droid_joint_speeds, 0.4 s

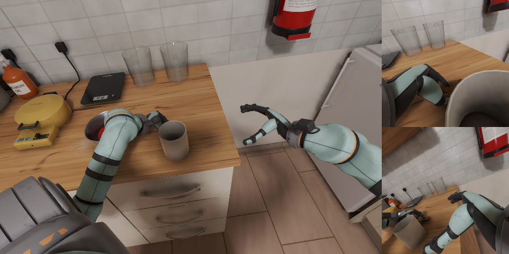R joints 73 24 -66 82 -80 23 -148, 473 189 126, -48 81 -34, 86 51 0, 81, tips 13 -20 98, 18 99 98, 4 100 99. L joints -3 25 29 125 57 -87 75, 420 430 15, 42 -39 -82, -68 -73 0, 12, tips 13 -21 104, 13 -55 105, 5 -36 59. Torso joints 235. Camera 129 54 500, 50 47 -72, 61 -78 -8

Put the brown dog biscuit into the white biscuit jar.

[0.00, 0.00, 0.00, 0.00, 0.00, 0.00, 0.00, 0.00, 0.000, 0.000, 0.000, 0.000, 0.000, 0.000, 0.000, 0.000, 0.000, 0.27, 0.53, 0.02, 0.15, 0.49, -0.83, 0.67, 1.00, 0.000, 0.000, 0.000, 0.000, 0.000, 0.000, 0.000, 0.000, -0.004, 0.000]
